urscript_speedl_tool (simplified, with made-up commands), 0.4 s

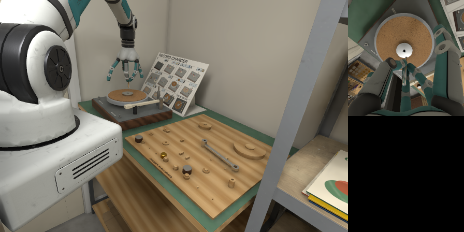R -206 260 990, 0 100 -1, 60 -1 -80, 2, tips 0 -9 146, 90 -29 145, 5 7 146, -6 7 146, -89 -29 145. Base. Camera 436, 3 41 91, 100 -8 0

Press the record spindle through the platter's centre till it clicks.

speedl(in_tool([-0.003, -0.020, 0.041, 0.00, 0.00, 0.00]), a=5)
rq_move(255)
set_thumb([0.000, 0.000, 0.000])
set_index([0.000, 0.000, 0.000])
set_middle([0.000, 0.000, 0.000])
set_ring([0.000, 0.000, 0.000])
set_little([0.000, 0.000, 0.000])
set_base([0.000, 0.000, 0.000])
